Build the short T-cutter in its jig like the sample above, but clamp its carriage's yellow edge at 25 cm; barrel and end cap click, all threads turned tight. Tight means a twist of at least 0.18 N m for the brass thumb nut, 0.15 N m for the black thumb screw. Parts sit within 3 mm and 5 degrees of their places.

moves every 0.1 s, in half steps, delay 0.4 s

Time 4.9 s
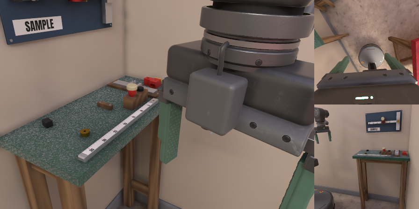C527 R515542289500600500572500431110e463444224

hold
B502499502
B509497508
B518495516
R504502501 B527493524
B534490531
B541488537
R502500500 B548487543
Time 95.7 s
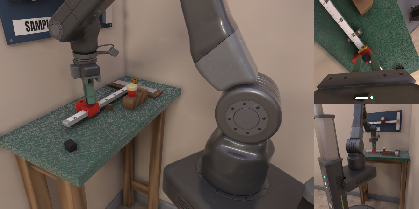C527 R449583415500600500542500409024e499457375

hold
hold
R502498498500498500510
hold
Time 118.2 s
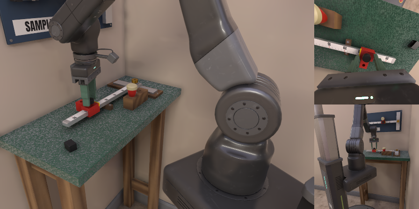C527 R449584415500600500487500401043e498458376

R587458554500468500506
R594474557500466500500
R590488556500466500500
R574496546500472500500
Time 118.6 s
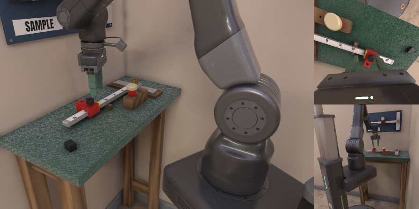C527 R456575420500600500497500400053e505454375

R554500533500480500500
R531500519500488500500
R513500506
R504500501502498498500
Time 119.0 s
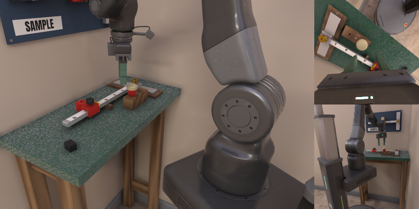C527 R476570433499600500522500403057e517450377

hold
R500500498500500500500
hold
hold
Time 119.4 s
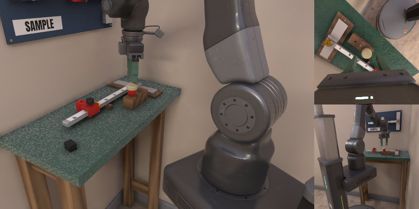C527 R482570436499600500530500405057e520449379

R500508498
R500518498
R500532498
R500540498498502500500
R500532500
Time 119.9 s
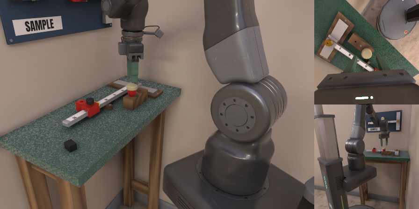C527 R482570436500600500530500405057e520449379

R500520500
R502508498
hold
hold
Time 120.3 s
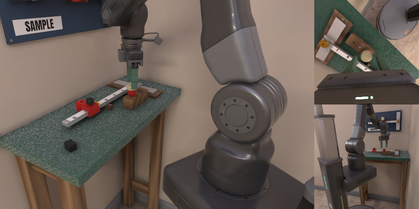C527 R482577436500600499530500405057e516451382

R502498498502500500470
hold
hold
R500500500
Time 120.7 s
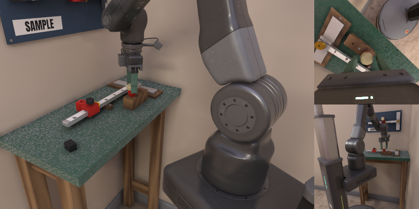C527 R481580436500600499529499404057e515452384

hold
hold
hold
hold
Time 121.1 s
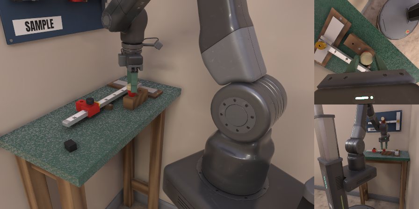C527 R482580436500600500529500404039e515452383

R502492498
R502482498
R502464498
R500448498
R500434498500498500500
R499428496500496500500
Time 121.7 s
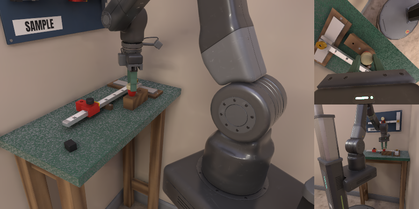C527 R482578436500600500529500404037e515452383

R490434484500488500500
R478446470498476500500
R460462457498462500500
R441476450500452500500
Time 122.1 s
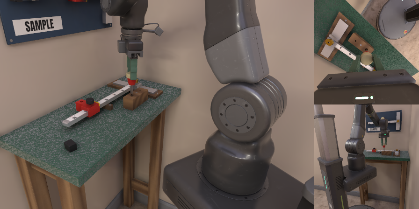C527 R481566436500600500530500405037e521449378

R424490454500446500500
R411498460500446500500
R403504473500454500500
R403508485500460502500
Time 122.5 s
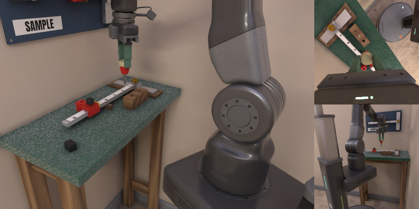C527 R474556429500600500551500414037e525446371

R416520491498468502500
R436532492500476502500
R462542496500484502500
R484542500500492502500
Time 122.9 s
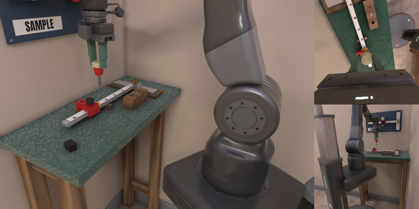C527 R454556421501600500580499439037e517449370

R496532499
R500520498
R502508498
hold
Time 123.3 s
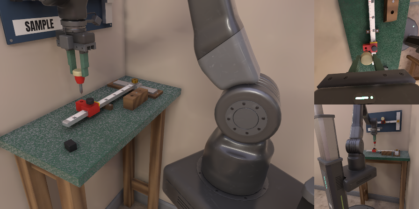C527 R441564420500600499589500454037e504454373

hold
R504500501
R506504501
R504506501
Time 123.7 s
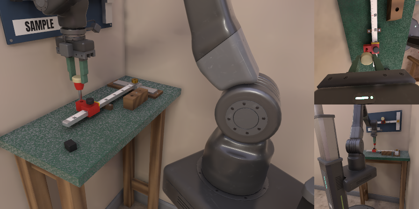C527 R441568420500600500589500454037e501456374

R504508501
R504510499
R502508498
R502508498
R502510500
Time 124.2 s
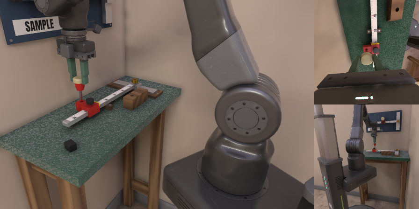C527 R441569420500600500589500454037e501456375

R502510500
R502508498
R502508498
R502508498
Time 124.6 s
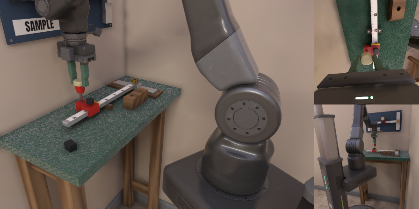C527 R441571420500600500589500454037e500456375

R502510500
R502508500
R502508500
R504508499
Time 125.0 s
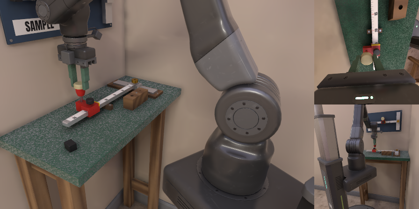C527 R441574420500600500589500454037e499457376

R504510499
R502510498
R502508500
R502508500
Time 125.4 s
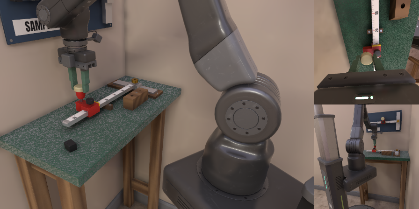C527 R441576420500600500589500454037e497458376

R502506498
hold
hold
R504504499500500500500
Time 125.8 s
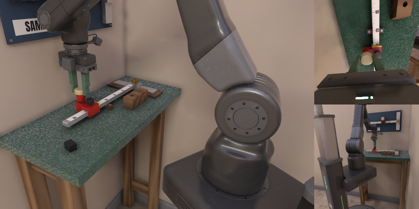C527 R441579420500600500589500454037e496459377

R504506499
R506510499
R506514501
R508518501
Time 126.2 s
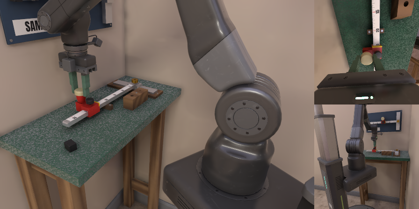C527 R441579420500600500589500454037e496459377

R510520502
R510524502
R510526502500500498500
hold
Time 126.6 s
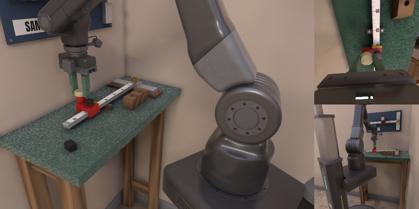C527 R441580420500600500589500454037e495459377

hold
R514522504
hold
hold
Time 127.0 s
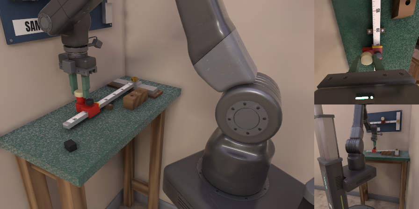C527 R441580420499600500589501454037e495459377

R512518504
R512514504
R510508503
R508500503
R508496503
R506494503502500498520
R506494503502500498500
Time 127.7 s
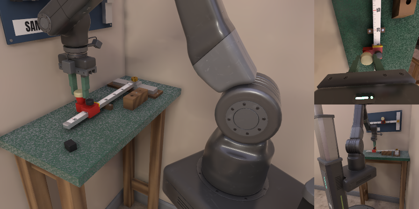C527 R441580420499600500589501454037e495459377

R504496501
hold
hold
hold
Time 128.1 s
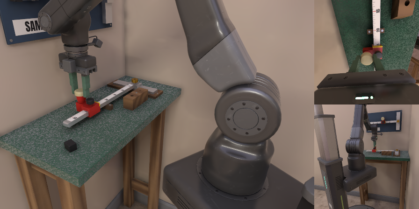C527 R441580420499600500589500454037e496459377

hold
hold
R502490498
R502480498
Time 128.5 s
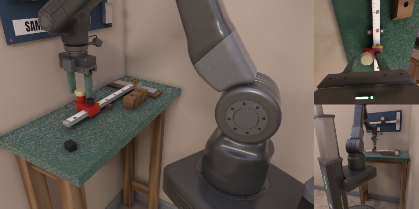C527 R441579420500600500589500454057e496459377

R503466492500502500500
R505460481500504500496
R509468457500506500500
R510486435500510500490
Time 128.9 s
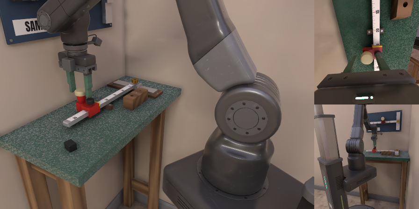C527 R441578420500600500589500454057e496459377

R510512410500514500500
R512532393500516500500
R516542385500518502500
R515544387498518502500
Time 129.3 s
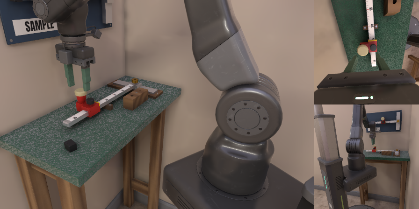C527 R442571413500600500587500451047e501455373

R514540399498516500500
R511534415498514500500
R509524439498510502500
R508514463
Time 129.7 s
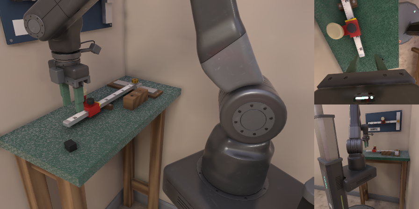C527 R445579389500600501580500440047e502453363

R504506484500502500500
hold
hold
hold
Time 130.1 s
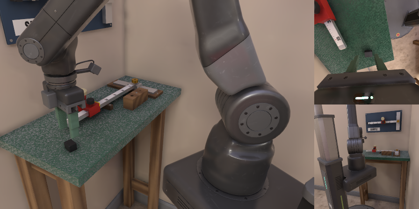C527 R447586373500600500574500433047e500454355

hold
hold
hold
R502500500
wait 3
R502504502
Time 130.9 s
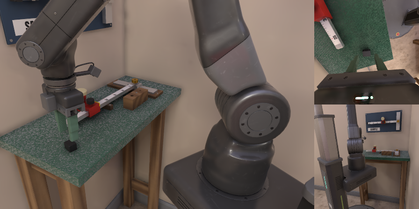C527 R447586372500600500574500433047e500454354

R502512502
R502524500500502500500
R504530501
R504532501
R502530500
R502522500
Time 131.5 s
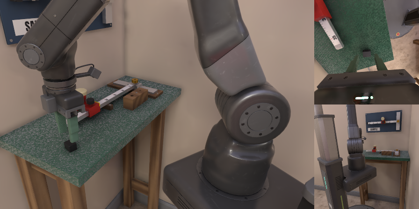C527 R447588372500600500574500433047e499454354

R502512500
R502504500
hold
R502500500500500500469
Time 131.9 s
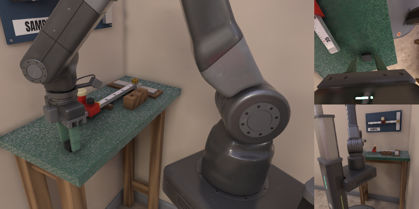C527 R447595372500600500573500432047e493458354

hold
hold
hold
hold
hold
